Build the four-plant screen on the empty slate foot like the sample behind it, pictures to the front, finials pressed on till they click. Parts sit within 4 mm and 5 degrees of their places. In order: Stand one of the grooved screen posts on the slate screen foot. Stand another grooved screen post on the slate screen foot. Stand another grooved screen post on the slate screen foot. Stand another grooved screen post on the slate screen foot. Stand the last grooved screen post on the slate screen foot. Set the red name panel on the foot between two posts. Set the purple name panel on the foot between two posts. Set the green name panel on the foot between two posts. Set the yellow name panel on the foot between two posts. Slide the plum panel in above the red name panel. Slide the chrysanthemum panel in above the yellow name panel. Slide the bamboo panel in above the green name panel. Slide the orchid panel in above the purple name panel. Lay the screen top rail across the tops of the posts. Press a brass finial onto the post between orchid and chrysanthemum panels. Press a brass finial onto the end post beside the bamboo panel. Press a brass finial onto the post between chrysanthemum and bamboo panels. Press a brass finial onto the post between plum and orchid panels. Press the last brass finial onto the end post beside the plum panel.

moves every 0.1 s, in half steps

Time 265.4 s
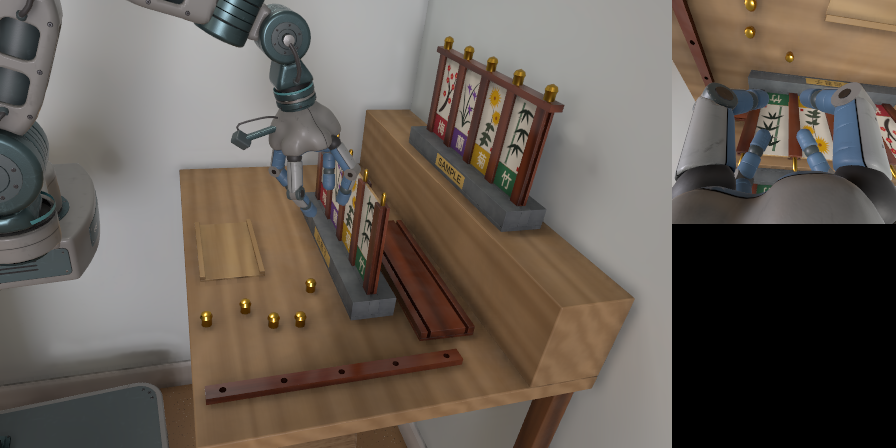C530 R501595436526596507534484593057t500462658i538500658m500538658r462500658e419510410

R512532442488464503500t500505498i494500498m500495498r505500498
R512532442489464504500t500501500i498500500m500499500r501500500
R513532445489464506500m500499500r501500500
R515534446489464506500
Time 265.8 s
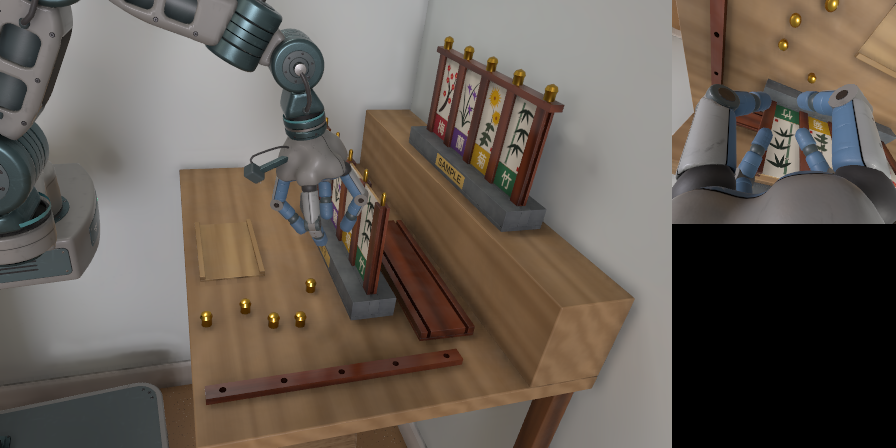C530 R504602424521598506509492599051t500465657i535500657m500536657r464500657e424512407

R516534444489462504500t500499500
R515534441491462505500
R516534444491464505500
R517534446491464505500
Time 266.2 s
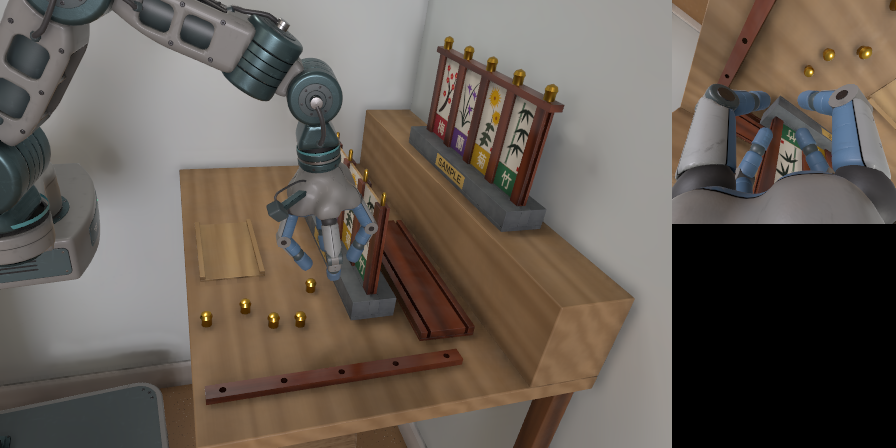C530 R507609412515599504482498598052t500464657i536500658m500535657r465500657e431515404

R516532448492462503500
R514532447494462504500
R514532447493462506500e529528480
R515532452493462506500e530532481
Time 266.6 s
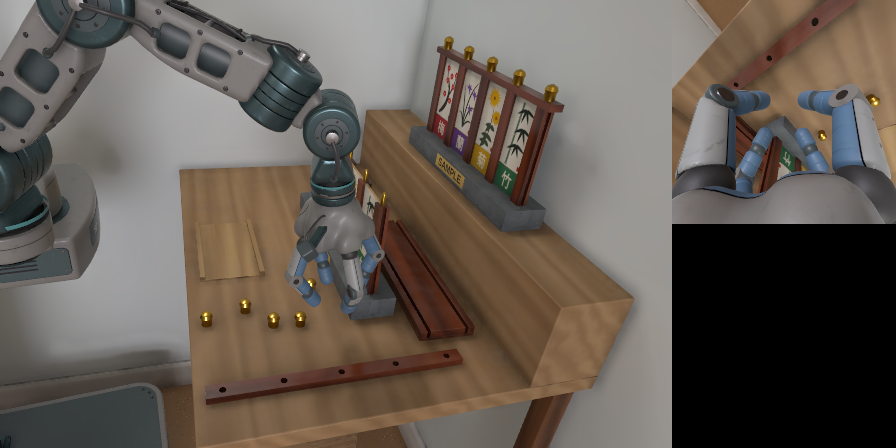C530 R510616401511599504455502589052t500464657i536500658m500535657r465500657e437521400

R514532454493464506500
R512530457494464504500
R510530463494462504500
R508530466495462507500
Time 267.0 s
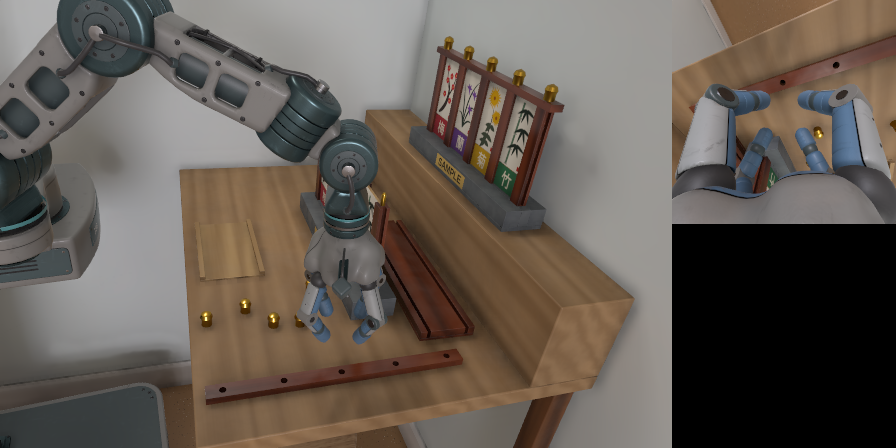C530 R512623392506600502433503574052t500464657i536500658m500535657r465500657e443526396

R508532473495462507500
R506534481496466505500
R503536488498472504500
R501532494498480504500
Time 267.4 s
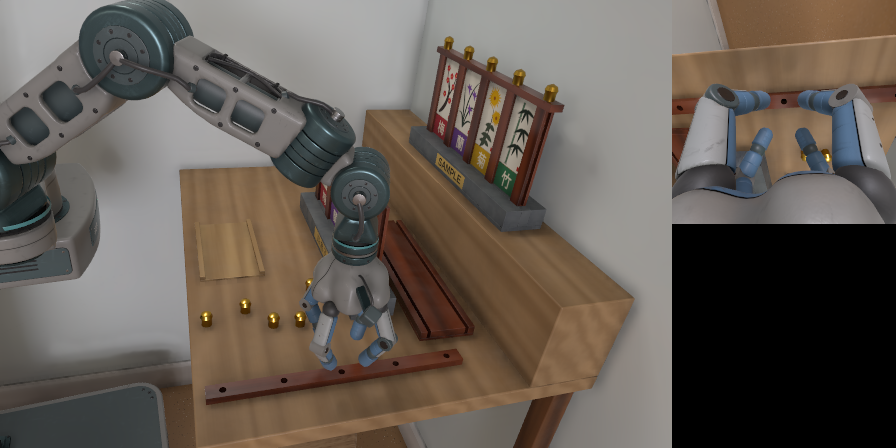C530 R513630387501600501417501555052t500464657i536500658m500535657r465500657e449532395

R502526496499488502500
R500516500
R500508500
hold
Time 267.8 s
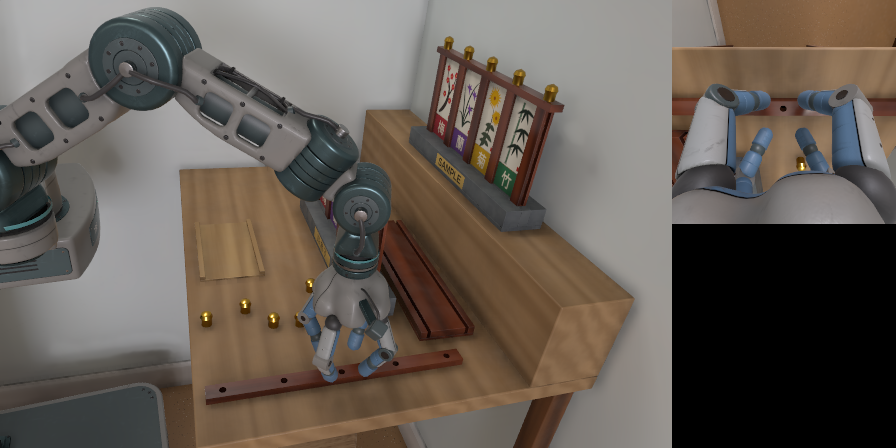C530 R513634387500600500414500550052t500464657i536500658m500535657r465500657e450534395

hold
hold
R499508502
R499518502
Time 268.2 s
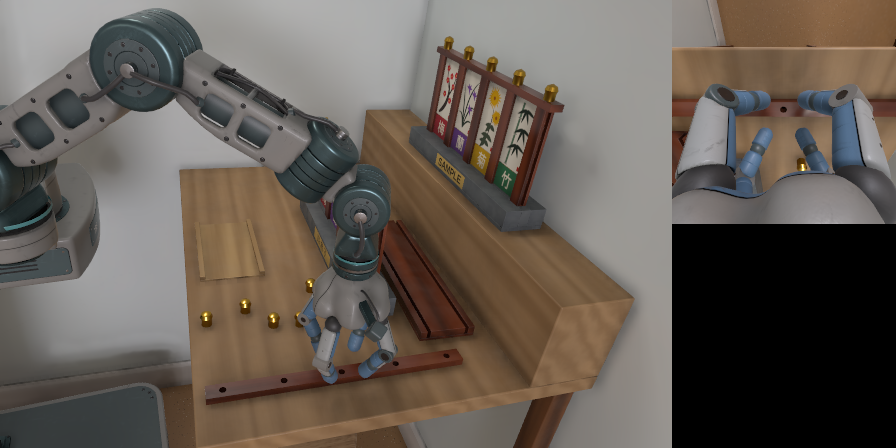C530 R513635387500600500414500551052t500464657i536500658m500535657r465500657e451534395

R499528502
R499530502
R499526502
R500516500498500499500
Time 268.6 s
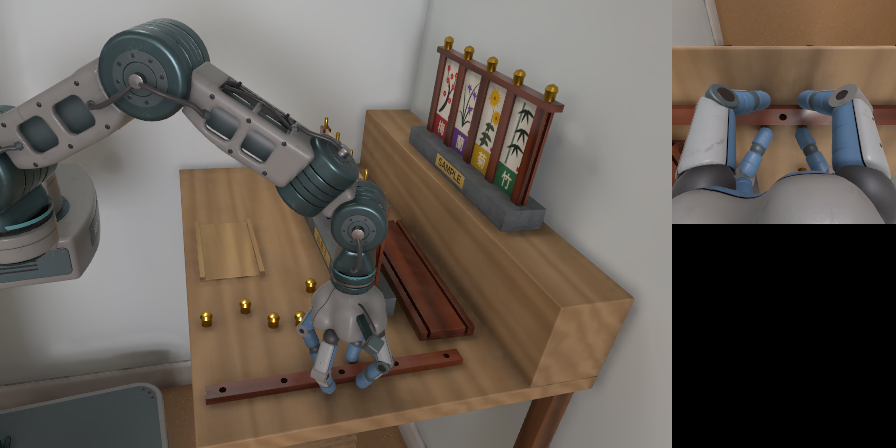C530 R513640387500600500414500551052t500464657i536500658m500535657r465500657e452536395

hold
hold
R500500500
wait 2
Rt500505500i494500500m500496500r505500500
hold
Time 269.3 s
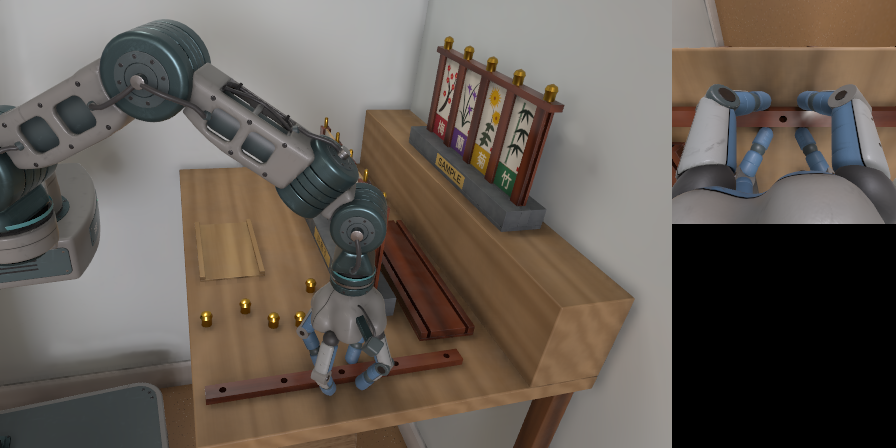C530 R513641387500600500414501551048t500467657i534500658m500534657r467500657e453537395

Rt500505500i494500500m500496500r505500500
Rt500505500i494500500m500496500r505500500
Rt500505500i494500500m500496500r505500500
Rt500505500i494500499m500496500r505500500
Rt500501500i498500499m500500501r501500500
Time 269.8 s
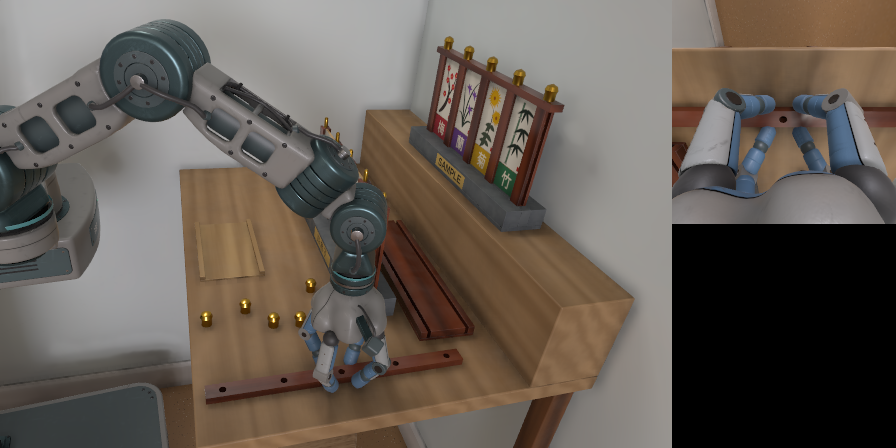C530 R513641387500600500414501551038t500472658i528500658m500530657r471500658e453537395

R501500503t500507497i487500495m500489496r512500495
Rt500515492i477500488m500478489r524500488
Rt500520490i469500483m500470484r531500483
R500494500i471500484
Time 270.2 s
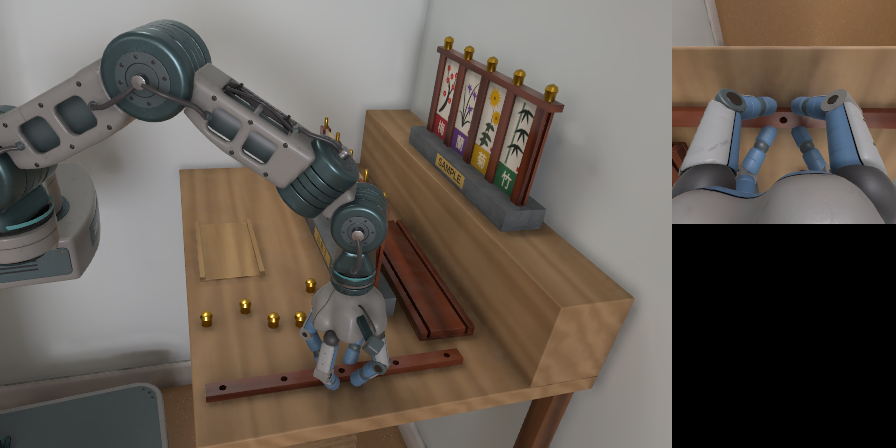C530 R513641387500600500414500551034t500475656i525500657m500527657r473500657e453537395

R498486499t500517492i472500485
R497472501500506500500
R498454505500512500500e479482502
R495442515501520498500
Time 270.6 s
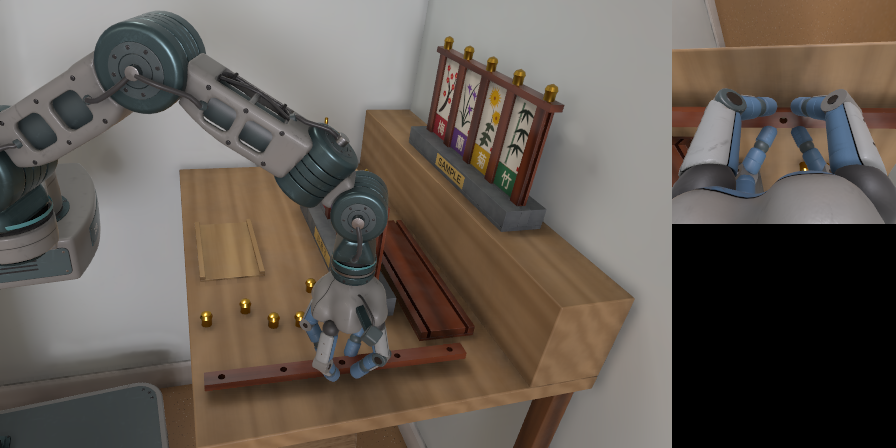C530 R513635388500600499416501554033t500475656i525500657m500527657r473500657e450534395

R489436526502530496500
R483434538503536497500
R480434550503536497500
R479434558503536497500
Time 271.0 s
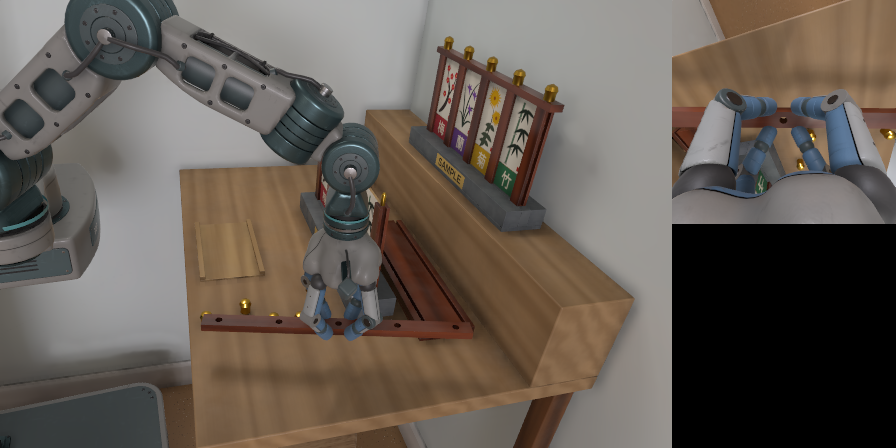C530 R510622395503600501431502573033t500475656i525500657m500527657r473500657e443525398

R477436566503538497500
R477438571503538497500
R477440571503536497500
R479440572503536497500
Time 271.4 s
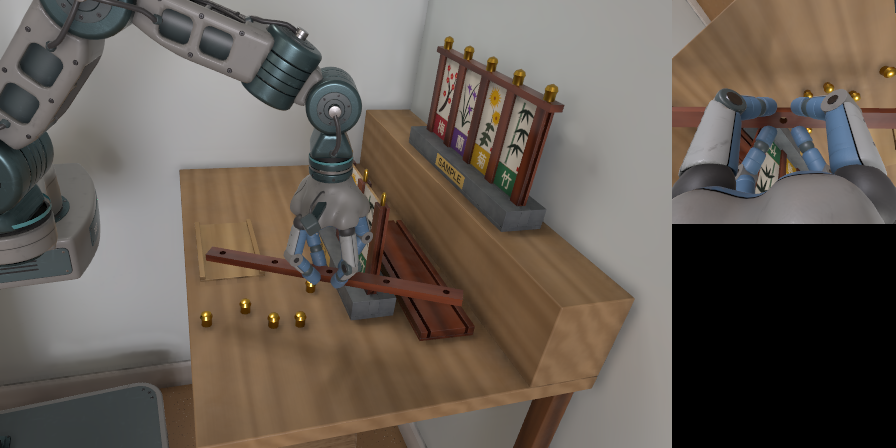C530 R506609410507600501453502588033t500475656i525500657m500527657r473500657e434517404

R480442574504538500500
R483444578504538500500
R486446577505538498500
R489446578505538498500
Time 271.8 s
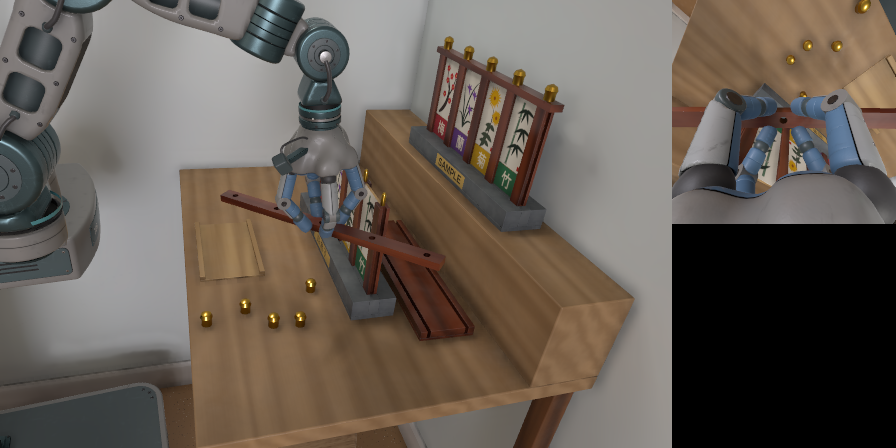C530 R502597426509600502479500598033t500475656i525500657m500527657r473500657e428512410

R495448581505538498500
R500452583505536498500
R504454585505536498500e507502529
R510456587508536497500
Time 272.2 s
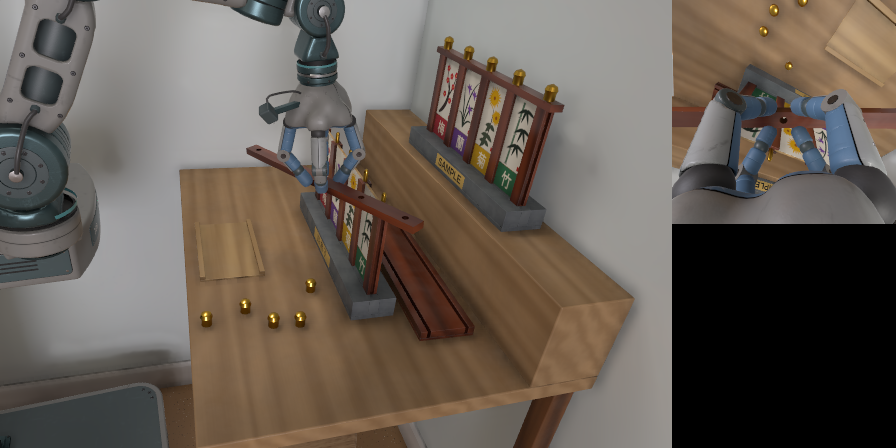C530 R502586443512599502507497600033t500475656i525500657m500527657r473500657e428511416

R516460588508536497500i473501485m499472484r529501484
R526468590507538499500i473501485m499472484r529501484
R533476589505538498500i473501485m499472484r529501484
R536486577506534496500i473501485m499472485r529501484
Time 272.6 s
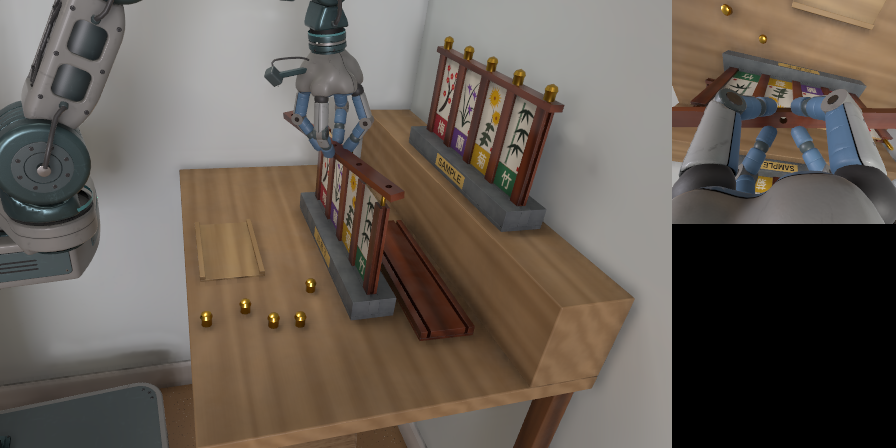C530 R507579461514599503534492594033t500475656i525500657m500527656r473500657e434512426

R536496562506530496500i473501485m499472485r529501484
R532506541505522498500i473501485m499472485r529501484
R525510522503514499500i473501485m499472485r529501484
R514506508i473501485m499472485r529501484
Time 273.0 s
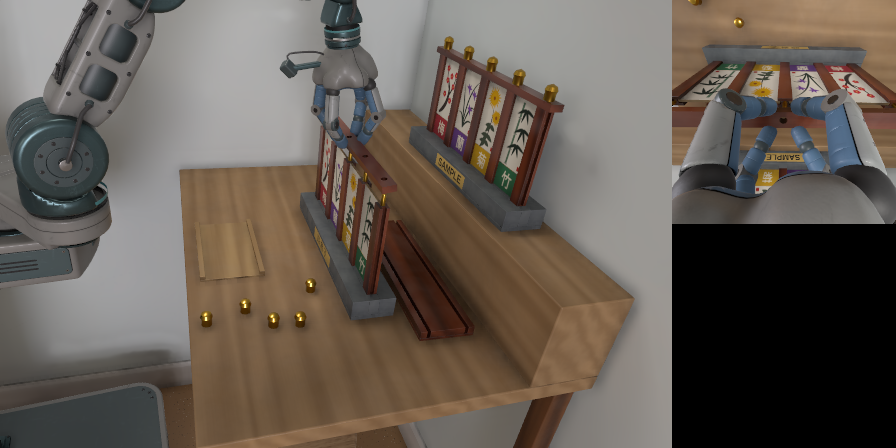C530 R514580471516599504549489587033t500475656i525500657m500527656r473500657e441515433

R505502502501502498500i473501485m498472484r529501484
Ri473501485m498472484r529501484
Ri473501485m498472484r529501484
Ri473501486m498472485r529501484
Ri473501486m498472485r529501484
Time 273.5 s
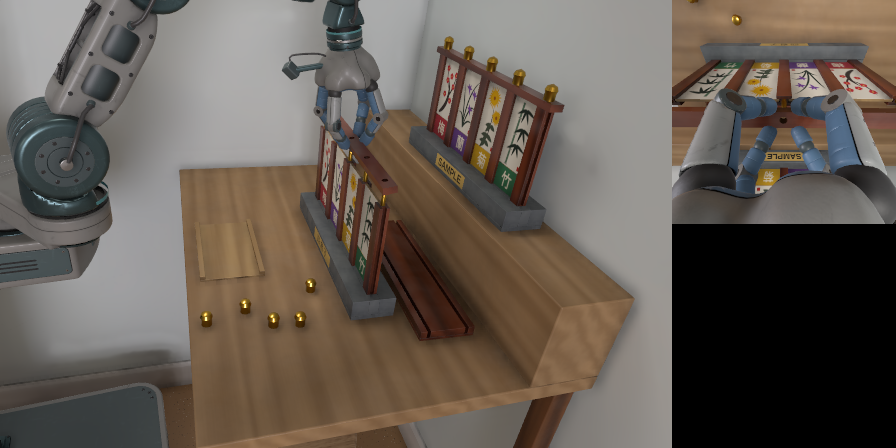C530 R515580471517599504549488586033t500475656i525500657m500527656r473500657e441515433

R499506502i473501485m498472484r529501484
R500512500500498500500i473501485m498472484r529501484
R498514499i473501485m498472484r529501484
R499510497i473501485m498472484r529501484
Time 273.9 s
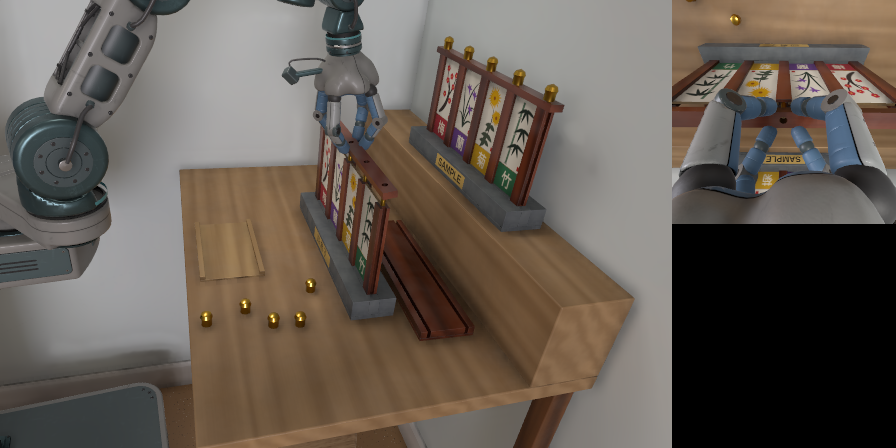C530 R514583471517599504549488587033t500475656i525500657m500527656r473500657e441516433

R500508500499500502500i473501485m498472484r529501484
R502508501499500506500i473501486m498472485r529501484
R502508501498500510500i473501486m498472485r529501484
R503508499498500510500i473501485m498472484r529501484
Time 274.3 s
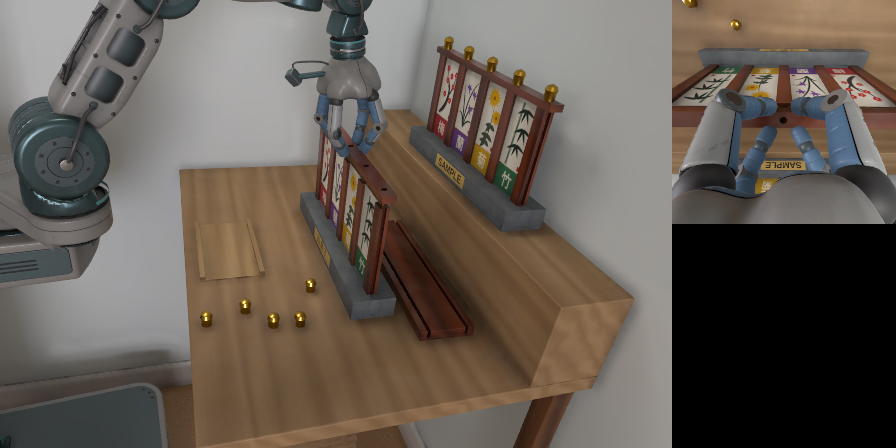C530 R515584471512599503549491587033t500475656i525500657m500527656r473500657e443517434

R502506501497500507500i473501485m498472484r529501484
Ri473501485m498472484r529501484
Ri473501485m498472484r529501484
Ri473501486m498472484r529501484
Ri473501486m498472484r529501484
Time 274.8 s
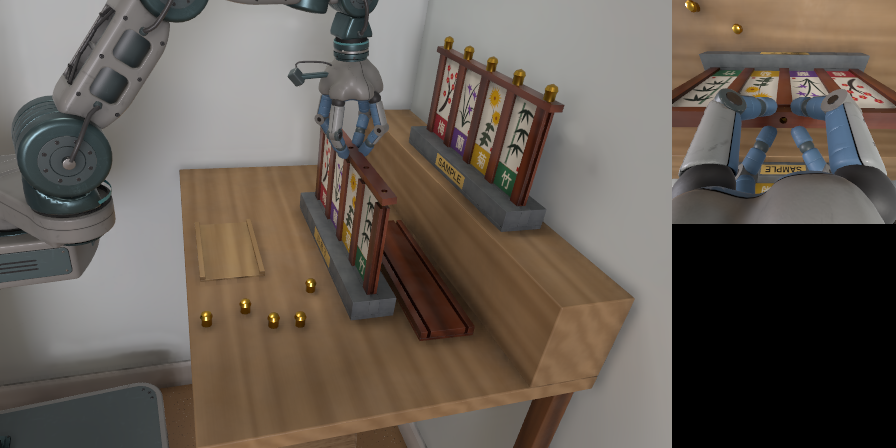C530 R515585471509600502549494587033t500475656i525500657m500527656r473500657e445518436

R499502502501500503500i473501486m498472484r529501484
R501508503499502506500i473501486m498472484r529501484
R502514501499502508500i473501486m498472484r529501484
R504514502497500507500i473501486m498472484r529501484
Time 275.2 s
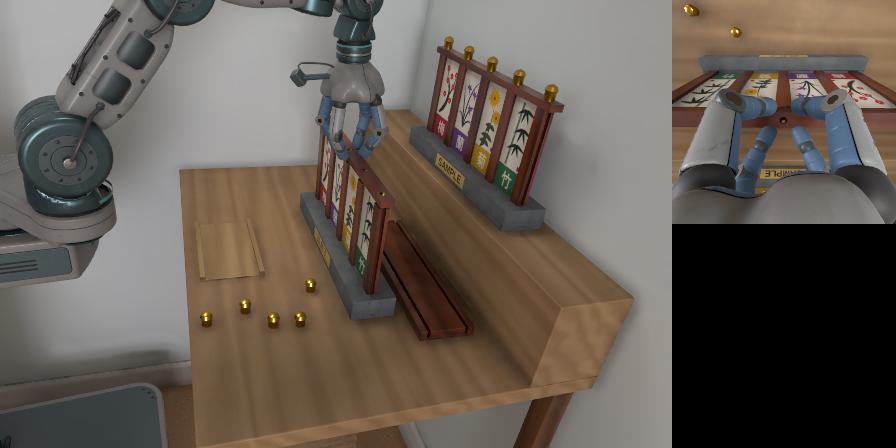C530 R515587472506600502550496586033t500475656i525500657m500527656r473500657e448519436

R502510501i473501486m498472484r529501484
R500508500501500503500i473501486m497472484r529501484
R500504500501500503500i473501486m497472484r529501484
R501500498i473501486m497472484r529501484
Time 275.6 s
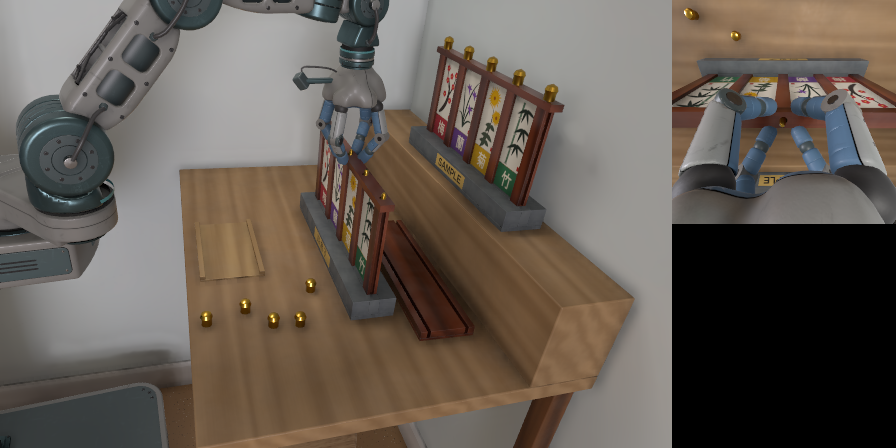C530 R515588472503600501550498586033t500475656i525500657m500527656r473500657e449520437

Ri473501486m497472484r529501484
Ri473501486m497472484r529501484
Ri473501486m497472484r529501484
Ri473501486m497472484r529501484
R500502500t500511496i482501492m498481491r520501491
Rt500503499i496500498m500495498r505500498
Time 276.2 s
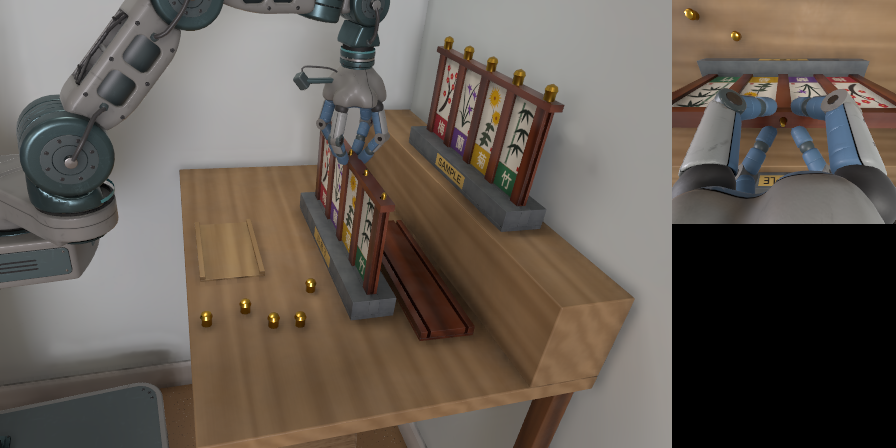C530 R515588472503600501550498587034t500474657i525500657m500527656r473500657e450520437

Rt500498500i502500500m500502500r498500500
Rt500497500i503500500m500503500r497500500
Rt500493500i508500500m500506500r494500500
Rt500492500i509500500m500508500r493500500
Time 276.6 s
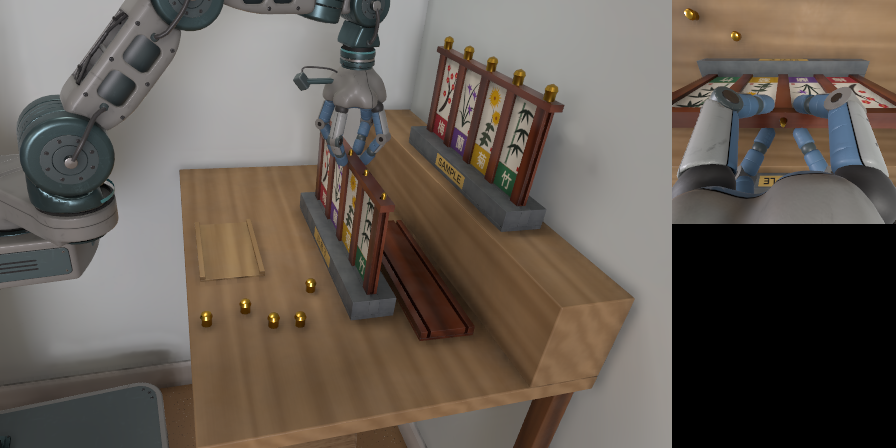C530 R515589472503600501550498586042t500471657i529500657m500531657r469500657e450520437

Rt500493500i508500500r493500500
Ri503500500m500502500r497500500
R500496500t500499500
R500490500502500496500t500500501r501500500
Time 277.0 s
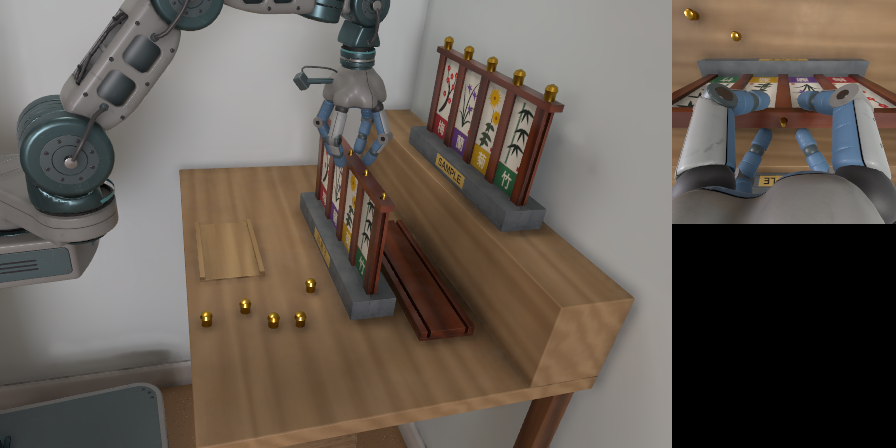C530 R515588472503600501550498586053t500464657i536500657m500536657r464500657e450520437

R496482498501500492500
R489470495504500486500
R478468486503500484500m500500501
R460482471505500485500
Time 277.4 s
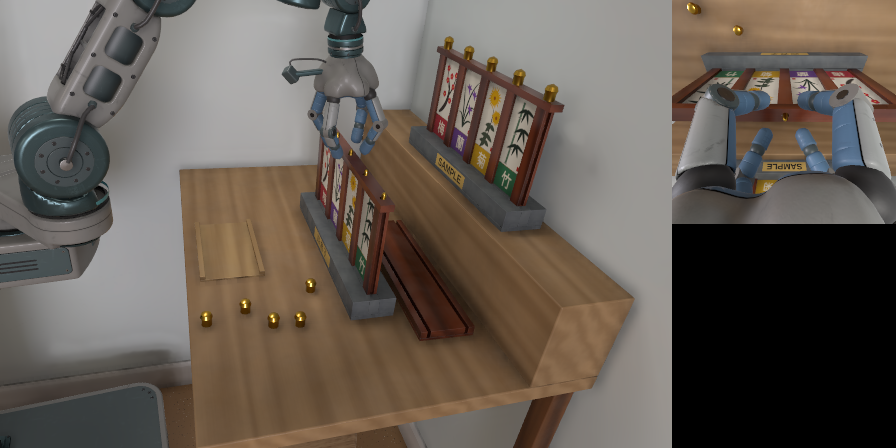C530 R512583470513599503550491586053t500464658i536500657m500536657r465500657e443516434

R449506458504500486500
R445536445
R452560440502500496500
R470580439e472502459
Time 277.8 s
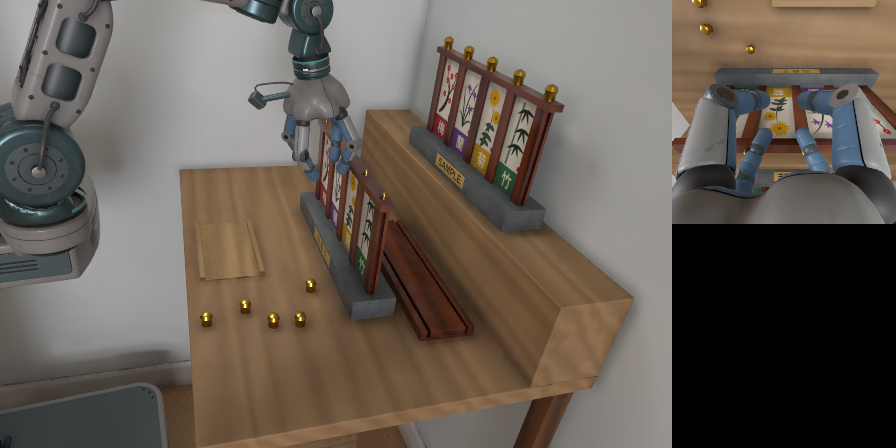C530 R502592459519598505549486586053t500464658i536500657m500536658r465500657e429511422

R485590439e490512469
R497596442500500500500e508516482
R502598446501500498500e514520484
R502598446
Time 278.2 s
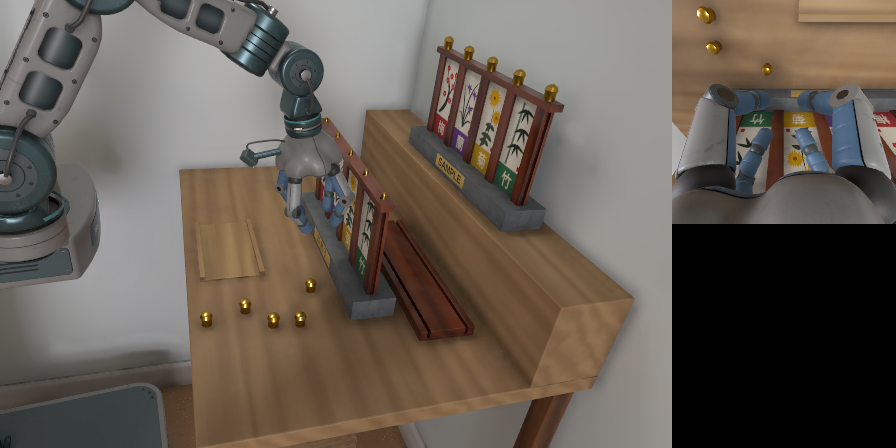C530 R501612447519598505549486586053t500464658i536500657m500536658r465500657e429514418

R498596449
R497590462501500498500
R495578476
R495554487
